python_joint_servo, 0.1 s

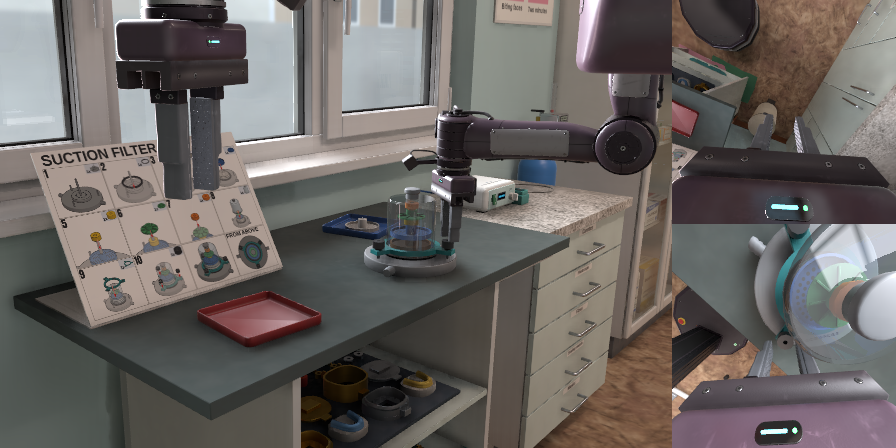R joints -6 4 7 97 69 -95 71, 364 -355 80, 0 0 -100, 55 -84 0, 32. L joints -15 112 1 100 -71 18 106, 400 496 334, 0 0 -100, 0 100 0, 30. Torso joints 871. Base. Camera 97 959 438, 35 -90 -25, -93 -36 1
right.servo_j([-0.103, 0.078, 0.119, 1.699, 1.211, -1.664, 1.239])
right.gripper.move(0.032)
left.servo_j([-0.254, 1.955, 0.012, 1.753, -1.246, 0.317, 1.857])
left.gripper.move(0.030)
torso.move(0.871)
base.move(0.000, 0.000, 0.000)

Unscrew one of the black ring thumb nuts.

right.servo_j([-0.088, 0.062, 0.133, 1.677, 1.202, -1.647, 1.698])
